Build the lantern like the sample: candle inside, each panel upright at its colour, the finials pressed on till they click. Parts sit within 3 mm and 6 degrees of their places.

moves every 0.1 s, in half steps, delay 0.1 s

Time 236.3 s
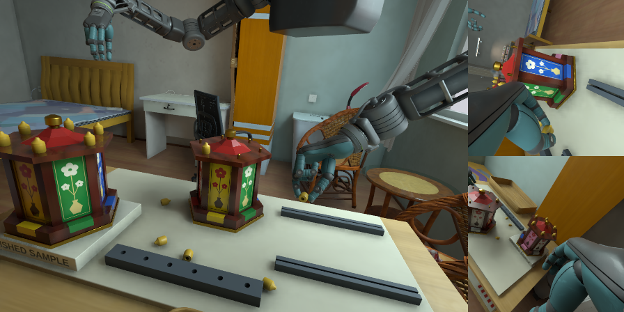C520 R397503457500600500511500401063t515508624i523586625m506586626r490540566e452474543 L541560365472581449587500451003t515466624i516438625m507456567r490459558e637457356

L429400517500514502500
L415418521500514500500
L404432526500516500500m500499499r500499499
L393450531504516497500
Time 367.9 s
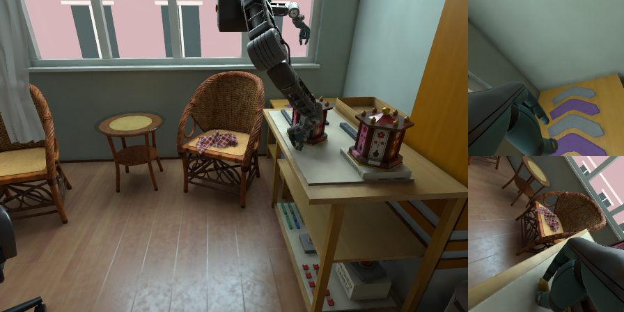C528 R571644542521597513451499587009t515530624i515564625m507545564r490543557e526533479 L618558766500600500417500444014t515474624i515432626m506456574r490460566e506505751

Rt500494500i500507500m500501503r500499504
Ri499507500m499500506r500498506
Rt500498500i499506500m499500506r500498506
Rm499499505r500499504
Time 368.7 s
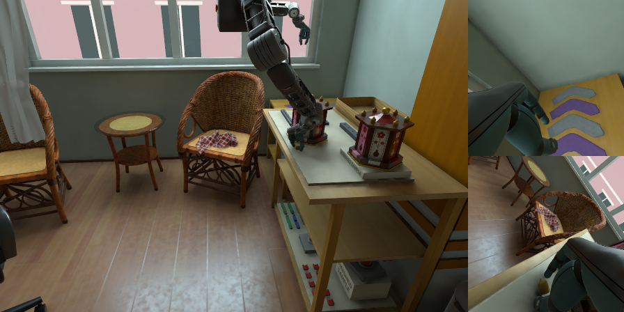C528 R571644542521597513451499587020t515524624i515573625m506544572r490540565e526533479 L618558766500600500417500444014t515474624i515432626m506456574r490460566e506505751

R500496500t501506499i501494499m500500497
R496478498t500506499i500495500m500500497r500500497
R492460494501500498500t500506499i500494499m500500497r500500497
R482470487503500493500t500507499i501493499m500500497
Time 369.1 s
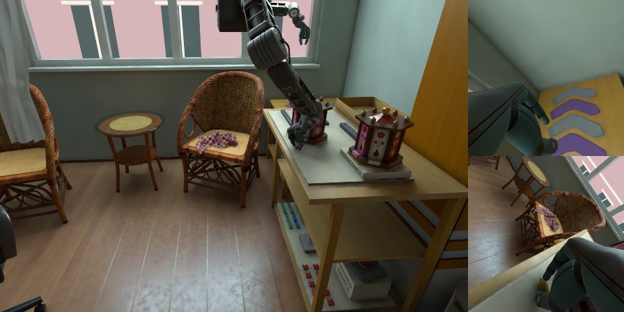C528 R571642542521597513451499587008t516531623i516566624m506543570r490540562e525532478 L618558766500600500417500444014t515474624i515432626m506456574r490460566e506505751

R473490483510500485500t499493501i499503501m500500506r500500505
R468496489516500475500t499491502m500500507
R475492497517502468500
R487490505513516473500
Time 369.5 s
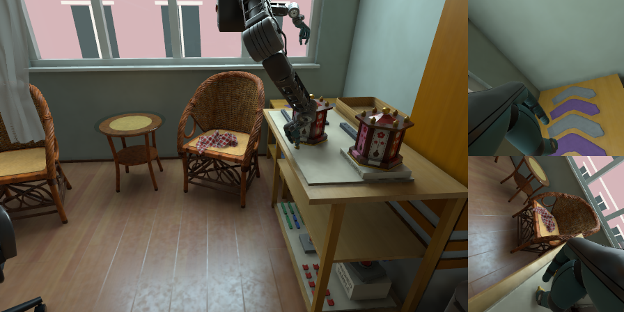C528 R566637540532593519451499587009t515530624i515566625m506543573r490540565e521524474 L618558766500600500417500444014t515474624i515432626m506456574r490460566e506505751

R497490512509534482500
R500492513503552488500e426508511
R502492514502564490500e399522525
R500494513502568492500e394526536
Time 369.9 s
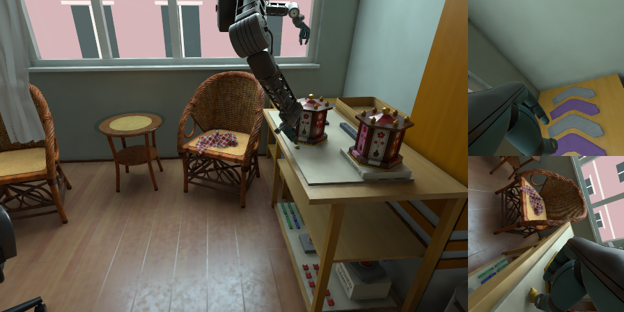C528 R566635541550585515473499596014t515527625i515567625m506543574r490540566e509523474 L618558766500600499417500444014t515474624i515432626m506456574r490460566e506505751

R502494510499566493500e410526539
R506496507498554495500e443520531
R506498507499538497500e474514518
R503500504500520500500e491508509
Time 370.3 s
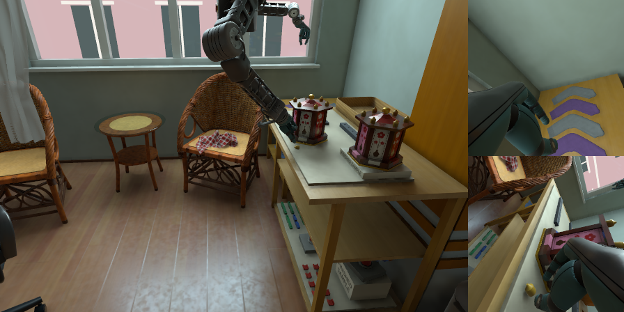C528 R566634542555583490519500598014t515526625i515567625m506543574r490541566e491528481 L618558766500600500417500444014t515474624i515432626m506456574r490460566e506505751

hold
R500500500
hold
hold
hold
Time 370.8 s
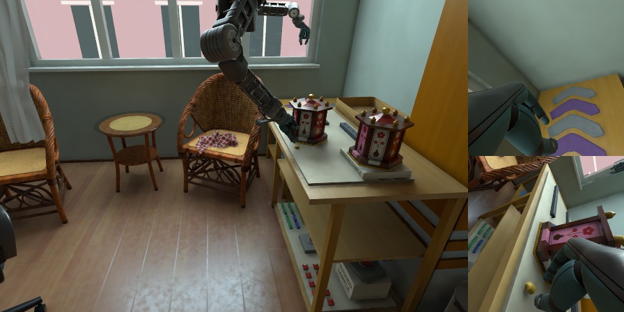C528 R567634543553583485528500596014t515526625i515567625m506543574r490541566e490528482 L618558766500600500417500444014t515474624i515432626m506456574r490460566e506505751

R498512510501498498500
R497522516501496498500
R498522513501496498500
R506516501
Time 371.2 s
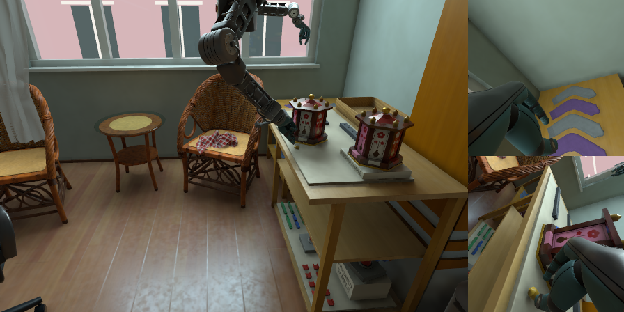C528 R566637545555583486526499597014t515526625i515567625m506543574r490541566e489531484 L618558767500600500417500444014t515474624i515432626m506456574r490460566e506505751

R508514497
R510516498
R517522497
R519530493
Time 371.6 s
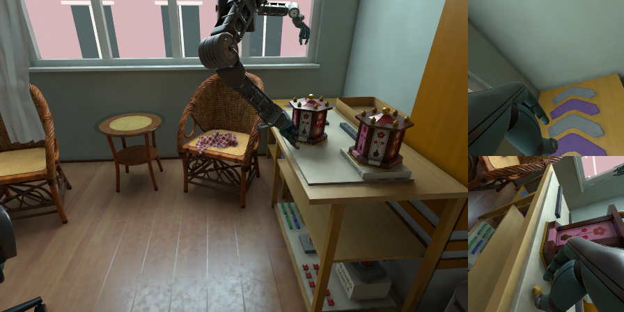C528 R568640545555582486526499597014t515526625i515567625m506543574r490541566e488535487 L618558766500600500417500444014t515474624i515432626m506456574r490460566e506505751

R515520496
hold
R501500498
hold
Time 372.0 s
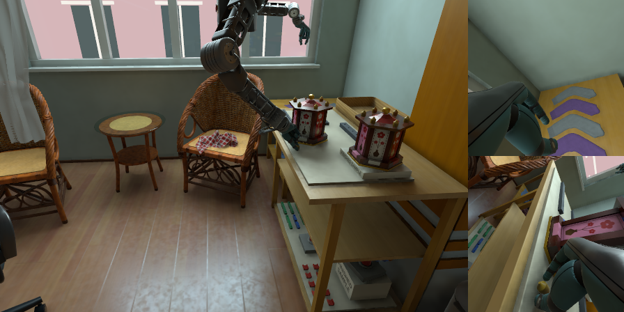C528 R571643544555582486525499597014t515526625i515567625m506543574r490541566e489538490 L618558766500600500417500444014t515474624i515432626m506456574r490460566e506505751

Rt500506500i500496500
R500502500500504500500
R498504499500506500500t500506500i500496500
Rt500505500i500495500
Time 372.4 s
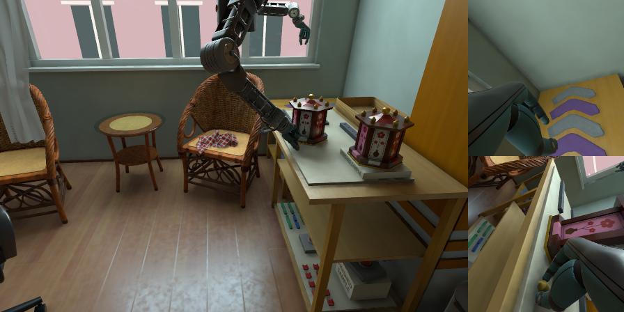C528 R571644544555582485527499596008t514531625i515564625m506543574r490541566e489539490 L618558766500600500417500444014t515474624i515432626m506456574r490460566e506505751

Rt501505500
Ri501494500
Rt501506498i501494498
Rt502511496i502489496m500500497r500500497
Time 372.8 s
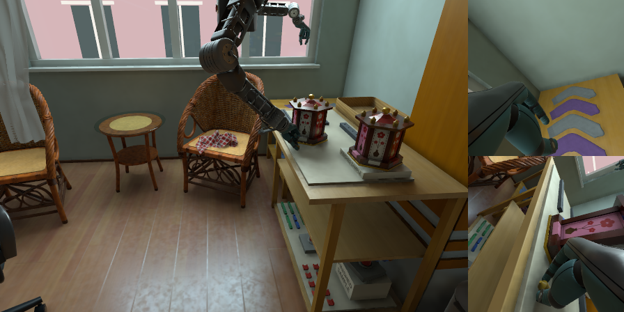C528 R571644544555582485528499596005t514533625i515563626m506543574r490541566e488539491 L618558766500600500417500444014t515474624i515432626m506456574r490460566e506505751

R498502499t502515494i503485494
R494492499m500500497r500500497
R492482498498498499500m500500497r500500497
R496478494498484499500t501510497i501490497m500500497
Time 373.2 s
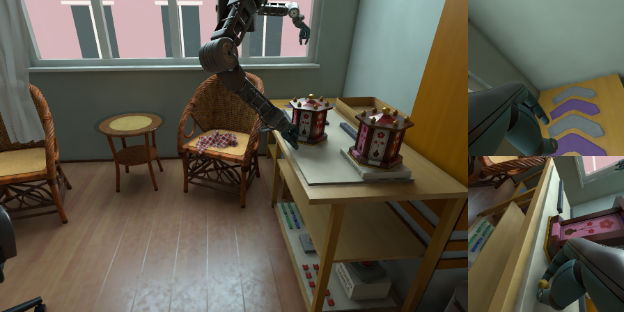C528 R570643544555582485528499596003t515535624i516562625m506544571r490541563e488538490 L618558766500600500417500444014t515474624i515432626m506456574r490460566e506505751

R502476487500468500500t500506499i500494499m500500497r500500497
R508462473500450500500m500500497r500500497
R510446465500436500500m500500497
R515434465500430500500t501508498i501492498m500500497r500501498e559440446
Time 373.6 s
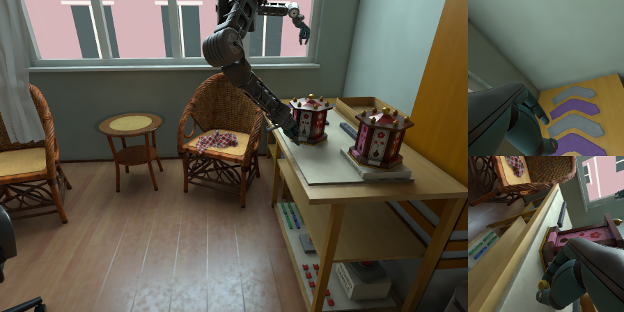C528 R570636540557582501500499600004t514534625i515562626m507544567r490541559e492532483 L618558766500600500417500444014t515474624i515432626m506456574r490460566e506505751

R518428471500428500500t501509497i501491497e571440449
R522426482500428500500t501511497i501490497m500501498r500501499e577446459
R521426492500428500500t501512496i502488496m500501498r500501499e576456470
R523426502500430500500t501513496i502487496e573470482
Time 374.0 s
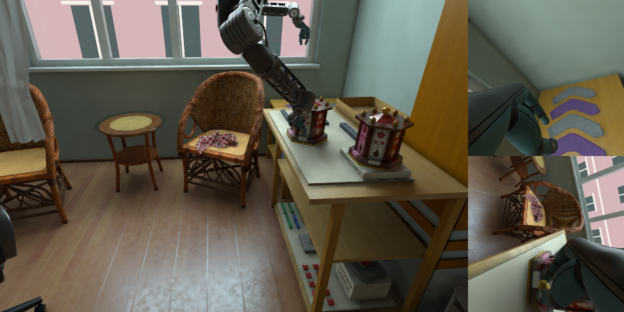C528 R574620536549582530448500586004t515534624i515562625m507545564r490542557e506519473 L618558766500600500417500444014t515474624i515432626m506456574r490460566e506505751

R523428513499430502500t502515495i503486495r500501499e563492494
R522432524496432505500e552522507
R520438532490434506500i502486495
R520446538478440509500
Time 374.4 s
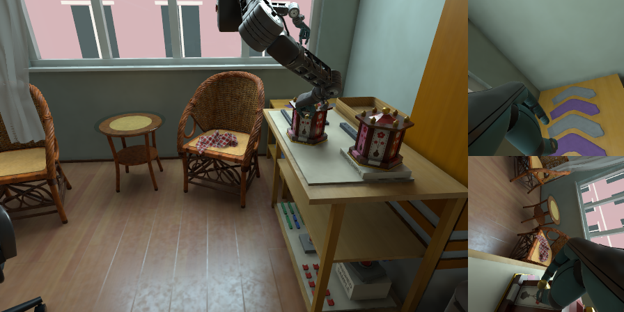C528 R577605540527583549412500548004t515534624i517561625m507545563r490543556e519517471 L618558766500600500417500444014t515474624i515432626m506456574r490460566e506505751

R518452542465448512500
R516460550455454512500
R514462555447454508500
R515464558444456502500e604558578
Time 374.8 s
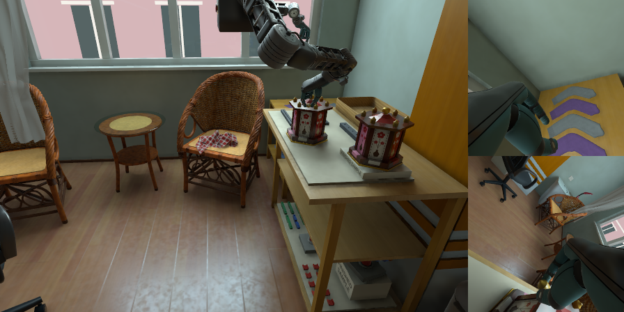C528 R580595548504595530401501510004t515534624i515561625m507545563r490543556e534530479 L618558766500600500417500444014t515474624i515432626m506456574r490460566e506505751

R514468560443458499500e618528578
R510474558447462495500t501511497i502489497m500500499r500500499e624492570
R508480553453466491500e624460561
R505486546459470489500t501513496i502488496e621442566
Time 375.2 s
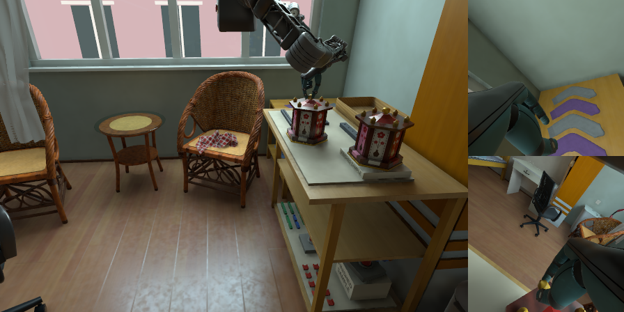C528 R583589559504599490402502479004t515534624i516562625m507545563r490543556e558537495 L618558766500600500417500444014t515474624i515432626m506456574r490460566e506504751

R503488550458470487500t501515495i502486495e619436585
R502490556453466482500e617432618
R501492563450464479500t502513496i502488496e605430647
R500496566450462474500t502514495i502487495e583432670
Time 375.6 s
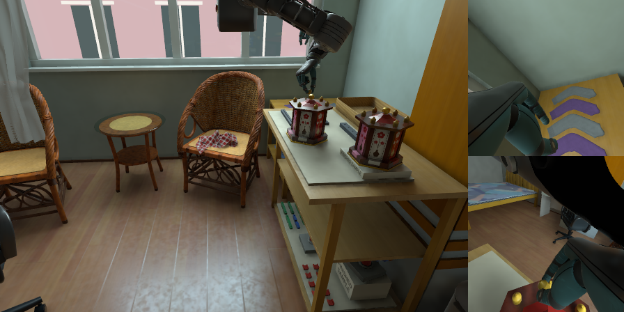C528 R584586569522589460411502455004t514534624i516561625m507545562r490543555e584524514 L618558766500600500417500444014t515474624i515432626m506456574r490460566e506504751

R499502568453458469500e554442685
R498508570456456466500e522452696
R499520572469452472500i502486496e493476674
R500532575484446483500e473502636
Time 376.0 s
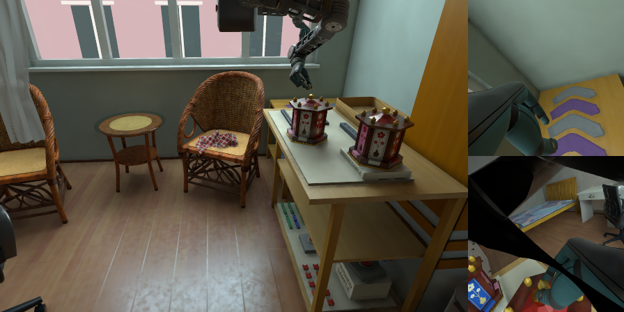C528 R586586583556562445430501429003t515535624i515561625m507545562r490543555e597511554 L618558766500600500417500444014t515474624i515432626m506456574r490460566e506504751

R499544557493450492500e469526583
R499548535499462497500e477532540
R499536515502478501500e487526514
R498516504502490501500t501511497i502489496
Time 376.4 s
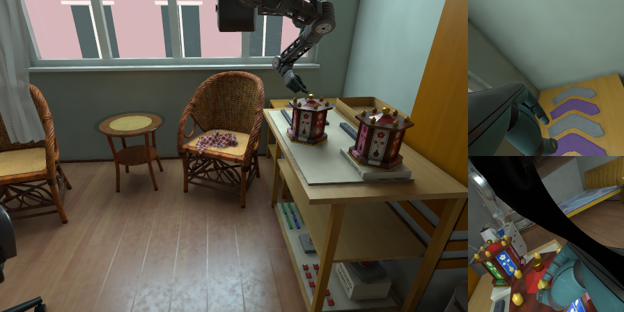C528 R587595594575556464456500410003t515535624i515562625m507545562r490543555e591515574 L618558766500600500417500444014t515474624i515432626m506456574r490460566e506504751

R500502500t500506498i501493498
Rm500500502r500500501
Rr500500502
Ri501494498m500500502
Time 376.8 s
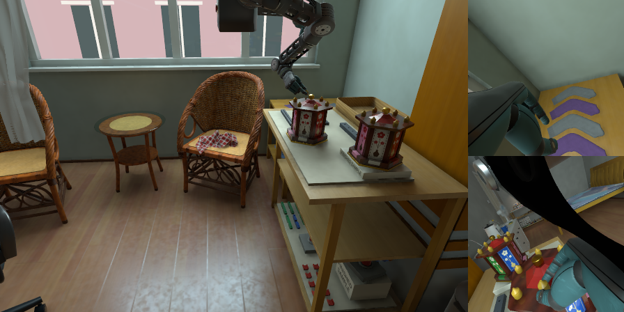C528 R587596594575556466458501409004t515534624i515562625m507545563r490543556e591516574 L618558766500600500417500444014t515474624i515432626m506456574r490460566e506504751

hold
R499500497
hold
hold
hold
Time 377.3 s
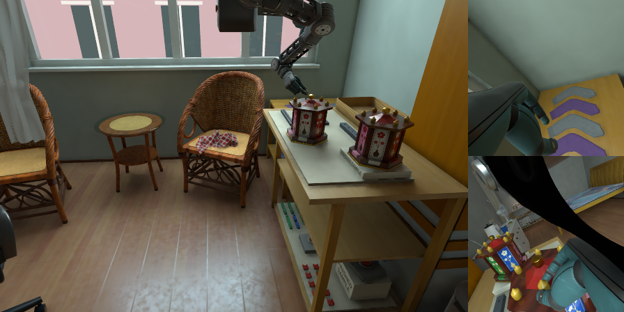C528 R587596594575556466458501409004t514534624i515562625m507545564r490543557e591516574 L618558766500600500417500444014t515474624i515432626m506456574r490460566e506504751

R499506502495500496500
R500512504492500494500e487508523
R500512504495500496500
R502510501
